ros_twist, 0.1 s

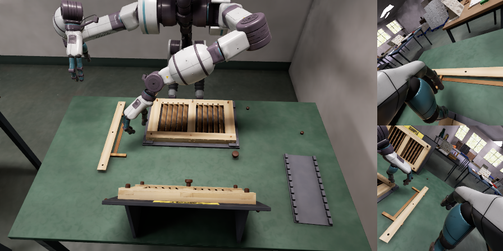R 501 -459 279, 0 -1 -100, 100 0 0, 119, tips 21 -14 152, 30 130 154, 6 130 155. L 701 -197 103, 2 0 -100, -65 76 -1, 44, tips 21 -26 153, 34 -90 155, 9 -90 154. Base. Camera 1493 80 1055, -64 -3 -76, -4 100 0

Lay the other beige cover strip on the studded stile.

right_twist: {linear: {x: 0.000, y: 0.000, z: 0.000}, angular: {x: 0.00, y: 0.00, z: 0.00}}
right_gripper: {position: 0.119}
right_thumb: {thumb_x: 0.000, thumb_y: 0.000, thumb_z: 0.000}
right_index: {index_x: 0.000, index_y: 0.000, index_z: 0.000}
right_middle: {middle_x: 0.000, middle_y: 0.000, middle_z: 0.000}
left_twist: {linear: {x: 0.003, y: -0.191, z: 0.005}, angular: {x: -0.03, y: -0.02, z: -0.99}}
left_gripper: {position: 0.044}
left_thumb: {thumb_x: 0.000, thumb_y: 0.000, thumb_z: 0.000}
left_index: {index_x: 0.000, index_y: 0.000, index_z: 0.000}
left_middle: {middle_x: 0.000, middle_y: 0.000, middle_z: 0.000}
cmd_vel: {linear: {x: 0.000, y: 0.000}, angular: {z: 0.00}}
